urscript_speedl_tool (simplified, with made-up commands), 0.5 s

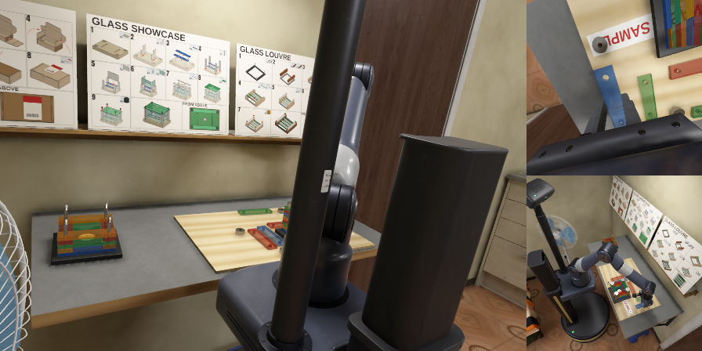R 295 384 1199, 0 100 1, -86 1 -51, 29. Base. Camera 463, 3 26 97, 99 -14 0

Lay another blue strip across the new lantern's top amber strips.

speedl(in_tool([-0.004, 0.178, -0.138, -0.01, 0.00, 0.02]), a=5)
rq_move(211)
set_base([0.000, 0.000, 0.000])
